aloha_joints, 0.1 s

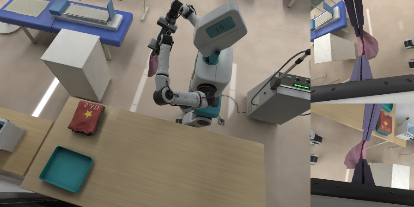R joints 101 42 -54 111 -79 98 -20, 430 -103 1196, 35 39 -85, 93 0 38, 3. L joints 123 29 -83 104 -72 78 -13, 432 -7 1196, 35 -38 -86, -93 -1 -37, 2. Torso joints 353. Base. Camera 233 807 2100, 9 -45 -89, -97 -25 2
[2.155, 0.502, -1.452, 1.809, -1.257, 1.357, -0.230, 0.02, 1.761, 0.730, -0.948, 1.934, -1.380, 1.711, -0.352, 0.02, 0.353, 0.000, 0.000, 0.000]

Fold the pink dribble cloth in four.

[2.153, 0.503, -1.452, 1.808, -1.256, 1.358, -0.234, 0.00, 1.760, 0.729, -0.949, 1.932, -1.380, 1.711, -0.353, 0.00, 0.353, 0.022, 0.000, 0.000]
